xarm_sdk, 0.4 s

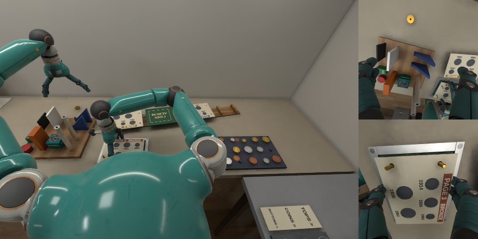R 351 73 24, -3 -3 -100, 98 -20 -2, 126, tips 0 -75 145, 12 69 146, -12 69 146. L 608 261 189, 0 0 -100, 0 -100 0, 126, tips 0 88 137, 12 -87 138, -12 -87 138. Base. Camera -146 -48 651, 69 -23 -68, -27 -96 6
right.set_servo_cartesian([350.5, 72.9, 24.3, -179.0, 2.2, 78.2])
right.set_gripper_position(850)
right.move_thumb(0.0, -75.0, 145.1)
right.move_index(11.5, 69.2, 145.8)
right.move_middle(-11.5, 69.1, 146.0)
left.set_servo_cartesian([608.0, 261.1, 189.3, -180.0, 0.1, 0.1])
left.set_gripper_position(850)
left.move_thumb(0.0, 88.5, 137.4)
left.move_index(11.5, -86.8, 138.4)
left.move_middle(-11.5, -86.8, 138.3)
base.move(0.0, 0.0, 0.0)

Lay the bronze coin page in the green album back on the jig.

right.set_servo_cartesian([350.6, 72.8, 24.6, -179.0, 2.3, 78.2])
right.move_thumb(0.0, -79.3, 143.4)
right.move_index(11.5, 73.9, 145.8)
right.move_middle(-11.5, 74.0, 146.1)
left.set_servo_cartesian([608.0, 261.1, 189.2, -180.0, 0.1, 0.1])
left.move_thumb(0.0, 88.5, 136.7)
left.move_index(11.5, -87.6, 137.8)
left.move_middle(-11.5, -87.0, 138.9)
base.move(0.1, 0.2, 0.0)
